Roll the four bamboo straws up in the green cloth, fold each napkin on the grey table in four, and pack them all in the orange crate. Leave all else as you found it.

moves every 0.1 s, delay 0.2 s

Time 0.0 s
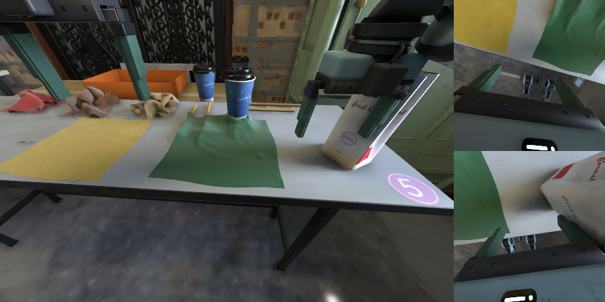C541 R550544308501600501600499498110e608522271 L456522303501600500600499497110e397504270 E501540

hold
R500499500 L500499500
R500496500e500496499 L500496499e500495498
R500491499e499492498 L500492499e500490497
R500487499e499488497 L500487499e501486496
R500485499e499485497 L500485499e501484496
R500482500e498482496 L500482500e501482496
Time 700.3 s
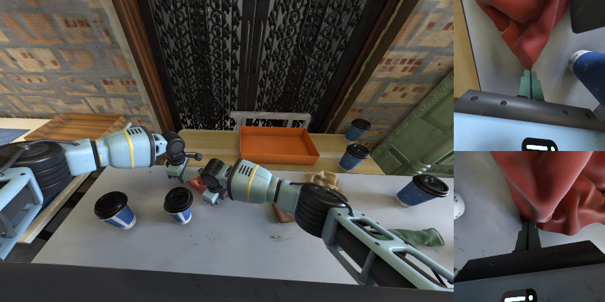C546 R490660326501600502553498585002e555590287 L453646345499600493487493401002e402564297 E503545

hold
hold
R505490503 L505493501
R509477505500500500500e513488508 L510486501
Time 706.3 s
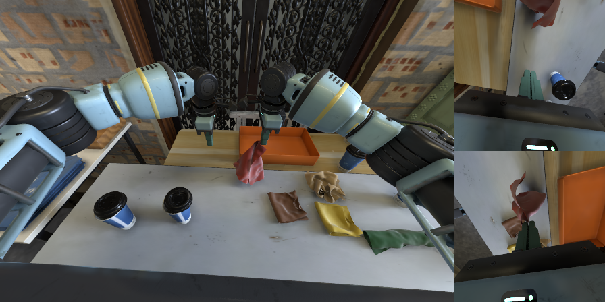C546 R533593349500600500502500600002e586555295 L486596352506600500493500400008e423542305 E503545

R499472498500490500500e499477500 L497500491500500484500e468511490
R499475498499489500500e497480500 L498502490499499484500
R498481499500487500500e499481499 L501501490497498485500
R499491499500485500500e500488499 L505503490494497486500
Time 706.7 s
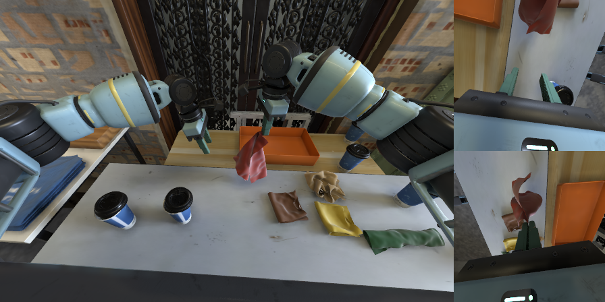C546 R533583348500600500489500599002e586546296 L484596348526596500494502400045e408546302 E503545

R500495499500484500500 L507503490492496486500
R500494499500484500500 L507502490492496486500
R499495499500484500500 L507503490493496486500
R499495499500484501500 L507502490493496486500
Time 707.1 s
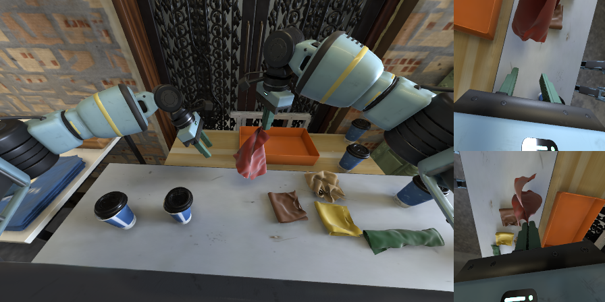C546 R532577348500600500465500594002e586540295 L486597344549587494499494400045e400553298 E503545

R499494499500483501500 L507502490493496486500
R500495499501483500500e501491499 L507502491492496486500
R499494499501484500500e502486498 L507502490492496486500
R500494499500484500500e501490498 L506502490493495486500
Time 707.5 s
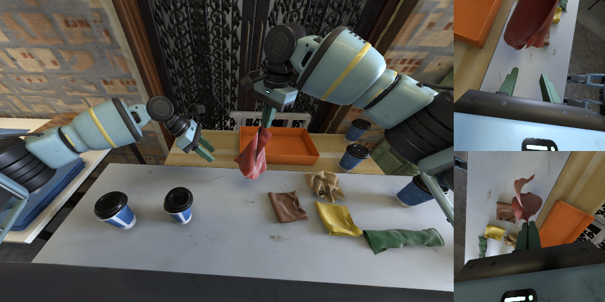C546 R532575347500600500442500582002e585539295 L489598340566574489502483401045e395560295 E503545

R500495498500484500500e501496499 L506502490493495486500
R499494499500484500500 L506500491493496486500
R499496499500484500500 L506502491493496487500
R499494499500483500500 L506501491493496486500
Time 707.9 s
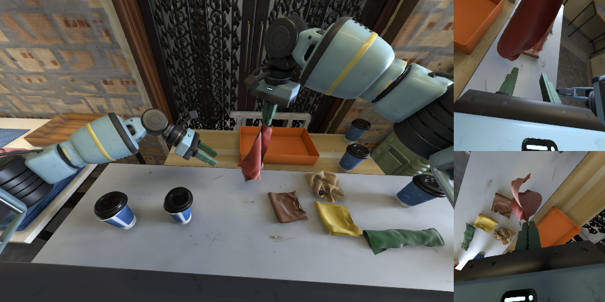C546 R532572347500600500424500565002e586535295 L492599335581557487504472404045e391568290 E503545

R500494499500483500500 L506501491493496486500
R500495499500485500500 L506501491493496487500e496517489
R500497499500491500500 L504500495496498492500
hold
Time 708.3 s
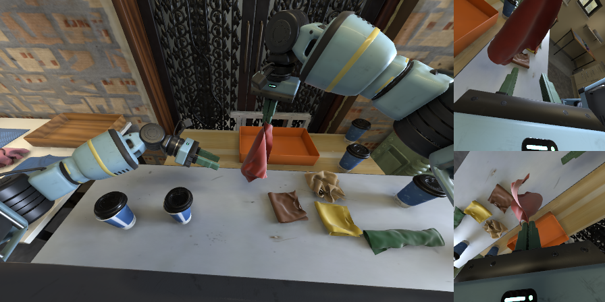C546 R531570346500600500411500545002e585535295 L494599332591538487503461408045e389577285 E503545

R500500500 L500500500500500499500
hold
hold
hold
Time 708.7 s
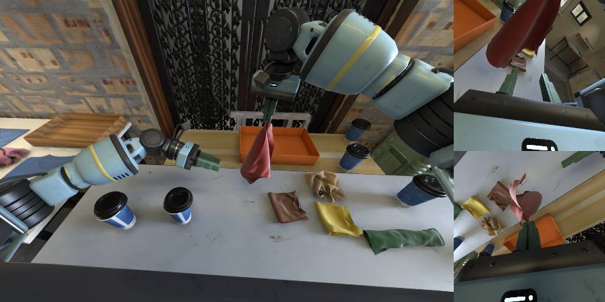C546 R531569346500600500408500540002e585534295 L495600331593533487502458409045e388579283 E503545

hold
hold
hold
hold
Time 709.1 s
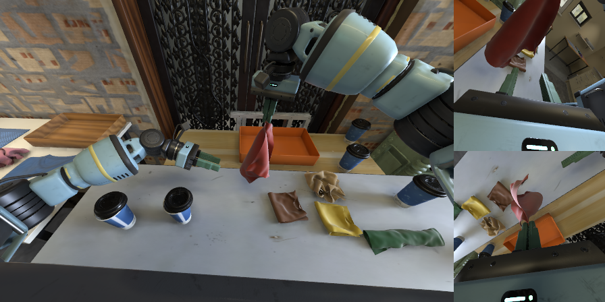C546 R531569346500600500408500540002e585534295 L495600331593533487502459409045e388579283 E503545

hold
hold
hold
hold
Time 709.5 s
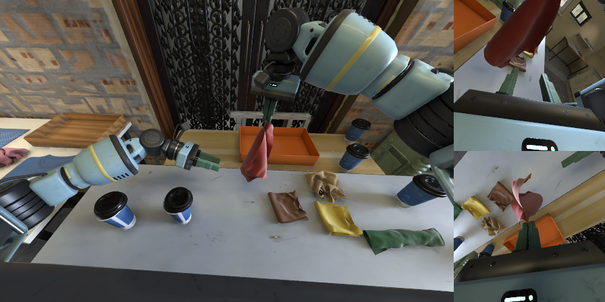C546 R531569346500600500408500540002e585534295 L495600331593533487502459409045e388579283 E503545

hold
hold
hold
hold
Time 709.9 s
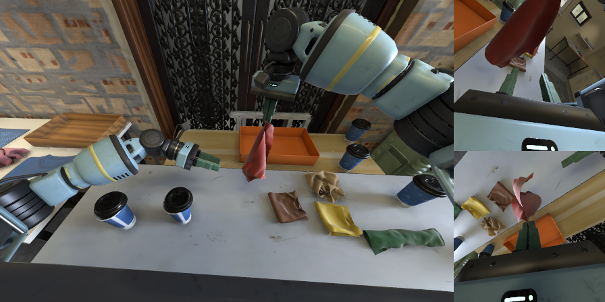C546 R531569346500600500408500540002e585534295 L495600331593533487502459409045e388579283 E503545

hold
hold
hold
hold
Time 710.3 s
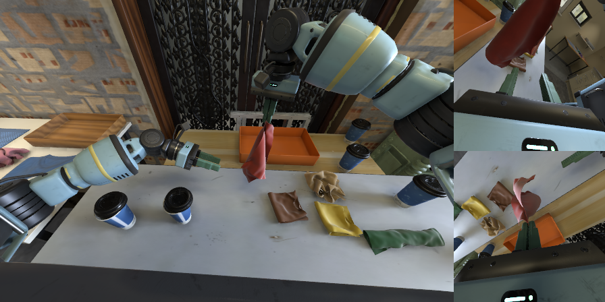C546 R531569346500600500408500540002e585534295 L495600331593533487502459409045e388579283 E503545

hold
hold
hold
hold
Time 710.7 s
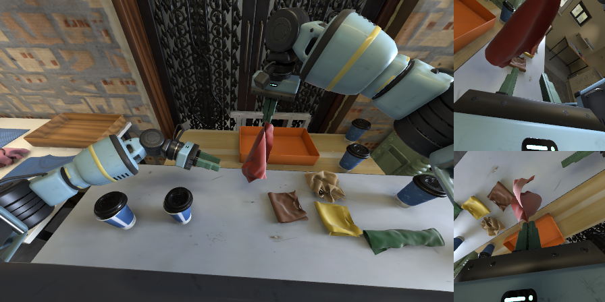C546 R531569346500600500408500540002e585534295 L495600331593533487502459409045e388579283 E503545

hold
hold
hold
hold
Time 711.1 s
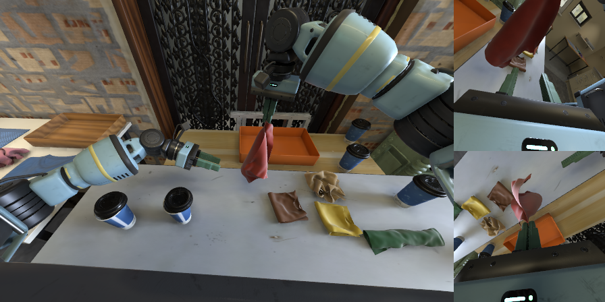C546 R531569346500600500408500540002e585534295 L495600331593533487502459409045e388579283 E503545

hold
hold
hold
hold
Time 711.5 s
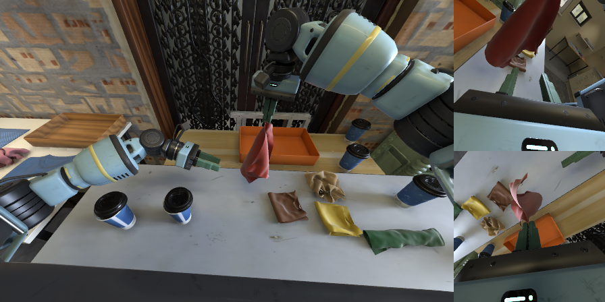C546 R531569346500600500408500540002e585534295 L495600331593533487502459409045e388579283 E503545

hold
hold
hold
hold
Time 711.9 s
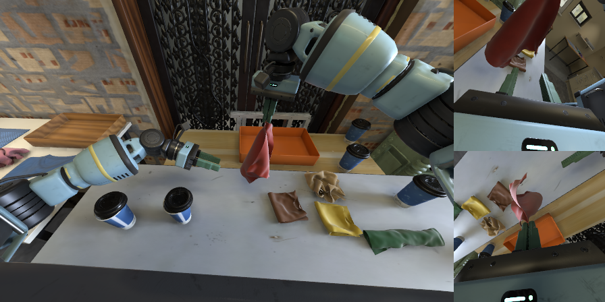C546 R531569346500600500408500540002e585534295 L495600331593533487502459409045e388579283 E503545

hold
hold
hold
hold
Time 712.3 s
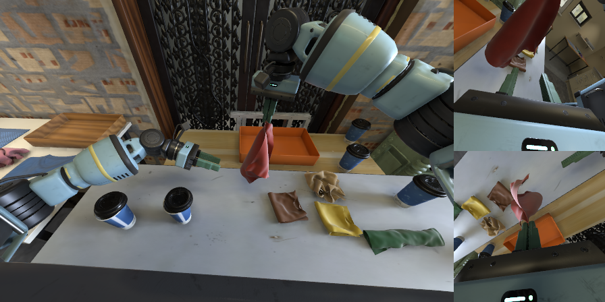C546 R531569346500600500408500540002e585534295 L495600331593533487502459409045e388579283 E503545

hold
hold
hold
hold
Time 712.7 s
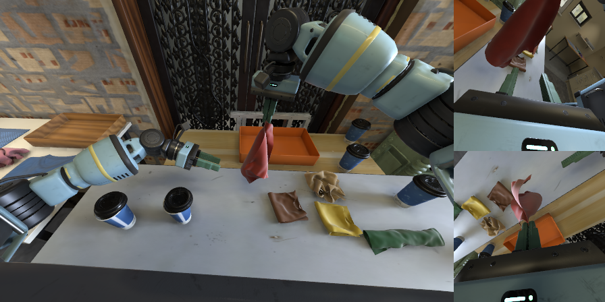C546 R531569346500600500408500540002e585534295 L495600331593533487502459409045e388579283 E503545

hold
hold
hold
hold
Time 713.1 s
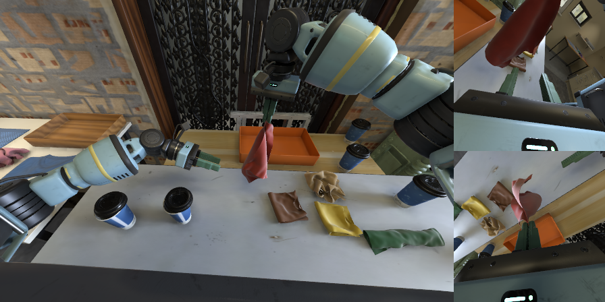C546 R531569346500600500408500540002e585534295 L495600331593533487502459409045e388579283 E503545

hold
hold
hold
hold
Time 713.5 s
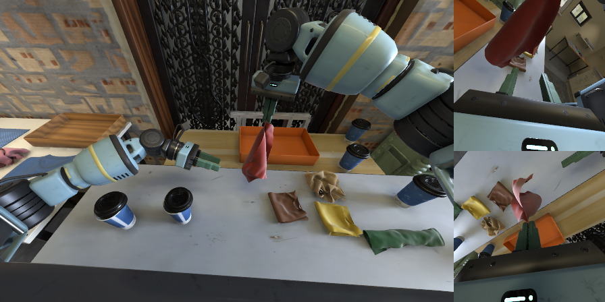C546 R531569346500600500408500540002e585534295 L495600331593533487502459409045e388579283 E503545

hold
hold
hold
hold
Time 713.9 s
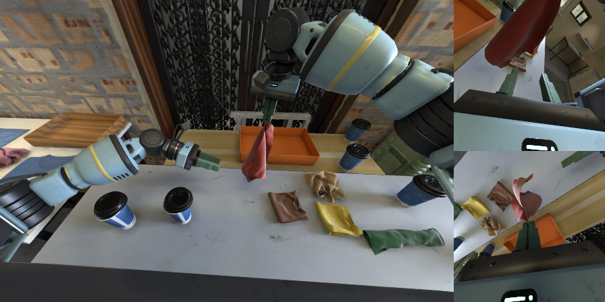C546 R531569346500600500408500540002e585534295 L495600331593533487502459409045e388579283 E503545

hold
L514499500496503499500
L529499500493507499500
L536499499492508498500
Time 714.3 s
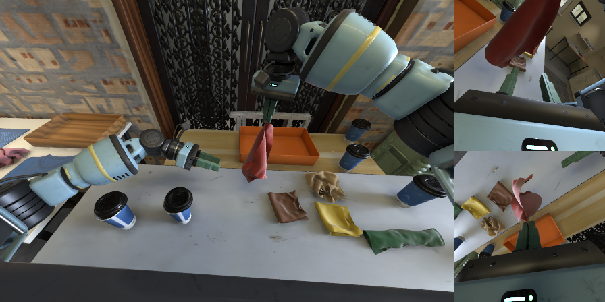C546 R531569346500600500408500540002e585534295 L495600331593533486502458409045e388579283 E503545

L534499499493507498500
L529502496496505499500e526502513
L525505494e518500508
L523507493
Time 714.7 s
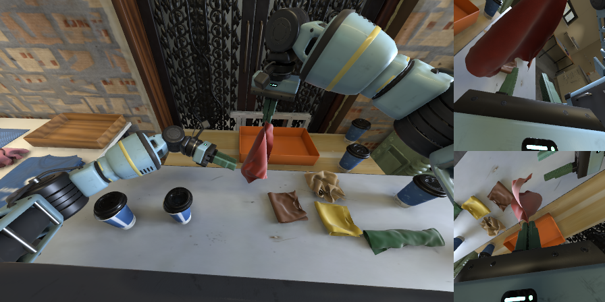C546 R531569346500600500408500540002e585534295 L510599330592528473490448415045e402582290 E503545

L522506493
L514505495
hold
hold
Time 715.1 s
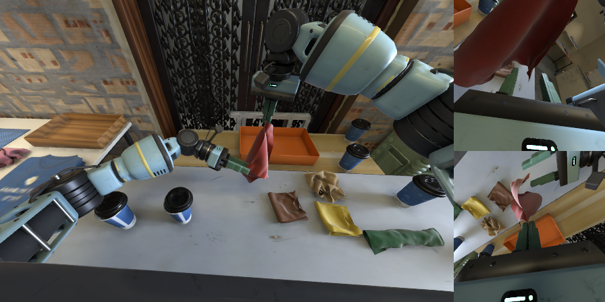C546 R531570346500600500408500540002e585534295 L520602327592528472490448415045e409584293 E503545

hold
hold
hold
hold
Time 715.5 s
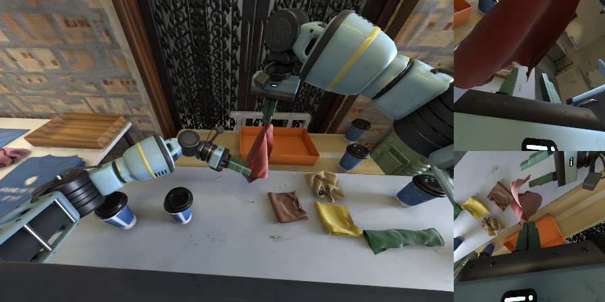C546 R531570346500600500408500540002e585534295 L520602327592528472490448415045e410584293 E503545

hold
hold
hold
hold
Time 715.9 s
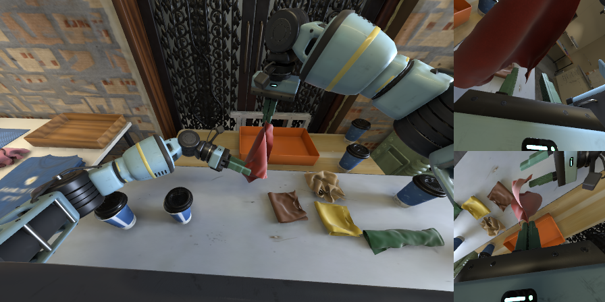C546 R531570346500600500408500540002e585534295 L520602327592528472490448415045e410584293 E503545

hold
L500500500500500500491
hold
L501500501
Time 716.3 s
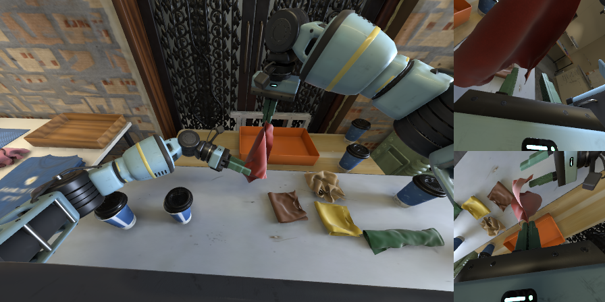C546 R531570346500600500408500540002e585534295 L520602327592528472490448415045e410584293 E503545

hold
hold
L500500500500500500491
L500501500
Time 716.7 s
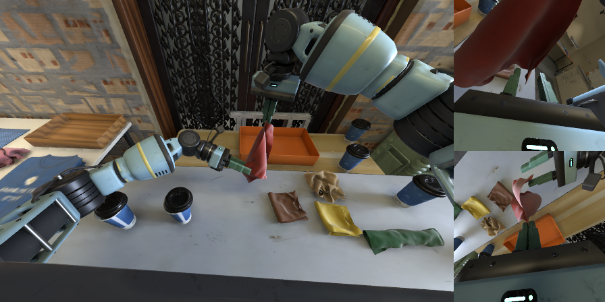C546 R531570346500600500408500540002e585534295 L520602327592528472490448415036e410584293 E503545

L501501500500500500491
hold
hold
L500501500500500500492
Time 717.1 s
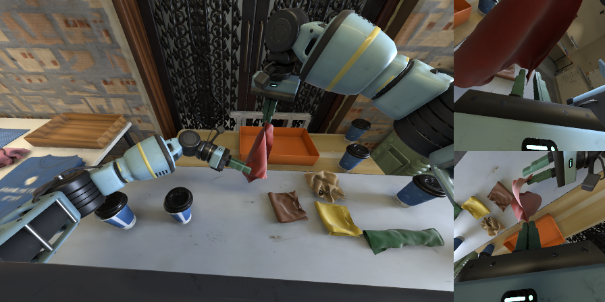C546 R531570346500600500408500540002e585534295 L520602327592528472490448415018e410584293 E503545

hold
L501501500
L501500501500500500495
L501500501500500500495
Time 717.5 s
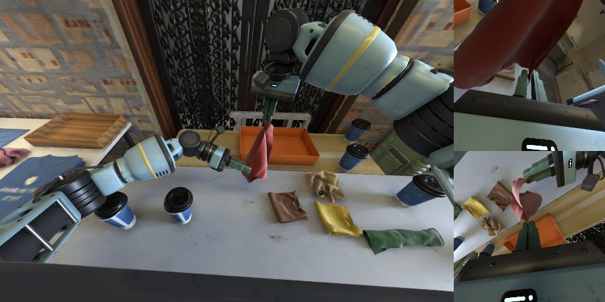C546 R531570346500600500408500540002e585534295 L521603327592528472490448415010e411584293 E503545

hold
L500501500
hold
hold
